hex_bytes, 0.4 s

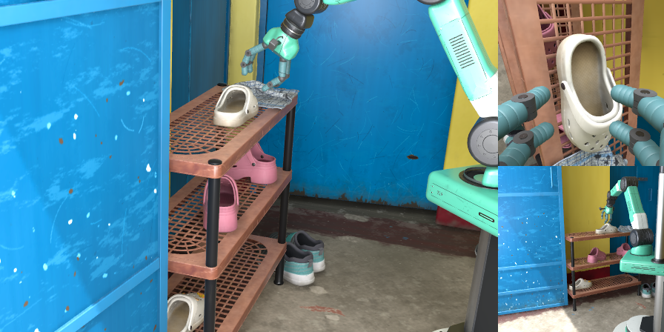R 45 409 1836, -49 85 18, -79 -52 31, 52, tips 19 -34 147, 18 34 147, -18 34 146, -18 -34 147. Camera 1231, 2 34 94, 100 -5 0

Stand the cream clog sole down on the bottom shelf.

7F783E825800800800957800800800800800800800800800800800800
